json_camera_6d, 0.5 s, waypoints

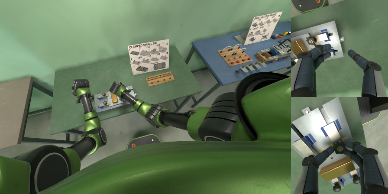R -201 3 955, 0 55 84, -4 83 -55, 23, tips 0 -21 146, 12 22 146, -12 16 147. L -473 18 862, 1 43 90, -100 -3 2, 41, tips 0 30 145, 12 -29 146, -12 -29 147. Base. Camera 957, 0 -43 -90
{"right": {"position": [-0.201, 0.003, 0.955], "rotation": [0.999, 0.034, -0.019, -0.038, 0.835, -0.549], "gripper": 0.023, "thumb": [0.000, -0.021, 0.146], "index": [0.012, 0.022, 0.146], "middle": [-0.012, 0.016, 0.147]}, "left": {"position": [-0.473, 0.018, 0.862], "rotation": [-0.040, 0.901, -0.432, -0.999, -0.033, 0.024], "gripper": 0.041, "thumb": [0.000, 0.030, 0.145], "index": [0.012, -0.029, 0.146], "middle": [-0.012, -0.029, 0.147]}, "base": [0.000, 0.000, 0.000]}

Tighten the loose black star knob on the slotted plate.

{"right": {"position": [-0.200, 0.003, 0.956], "rotation": [0.882, 0.423, -0.208, -0.467, 0.729, -0.501], "gripper": 0.004, "thumb": [0.000, 0.004, 0.135], "index": [0.012, 0.001, 0.139], "middle": [-0.012, 0.000, 0.139]}, "left": {"position": [-0.473, 0.018, 0.863], "rotation": [-0.040, 0.901, -0.433, -0.999, -0.033, 0.023], "gripper": 0.042, "thumb": [0.000, 0.030, 0.145], "index": [0.012, -0.029, 0.146], "middle": [-0.012, -0.029, 0.147]}, "base": [0.000, 0.000, 0.000]}
